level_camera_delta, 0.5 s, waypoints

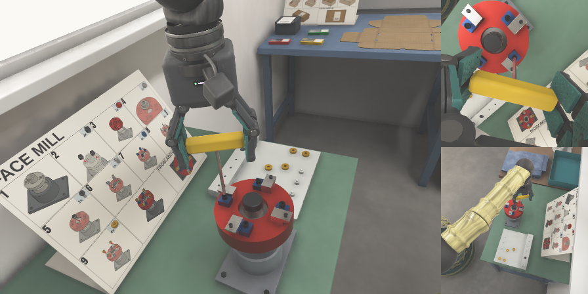R -41 252 324, 0 100 0, -100 0 -2, 82. Base. Camera 522, -8 61 79, 99 14 0

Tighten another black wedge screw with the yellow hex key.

R501501500500381500490 B500500500
